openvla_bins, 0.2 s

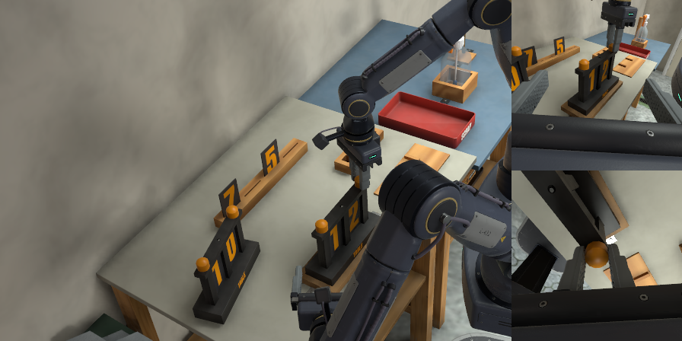R 232 20 1606, 13 75 65, -42 -55 72, 25. L 139 187 1319, 10 -57 82, 99 -4 -15, 110. Base. Camera 1259, -13 -75 -65

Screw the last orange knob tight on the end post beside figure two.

128 128 127 129 137 135 1 128 128 128 128 128 128 255 128 128 128
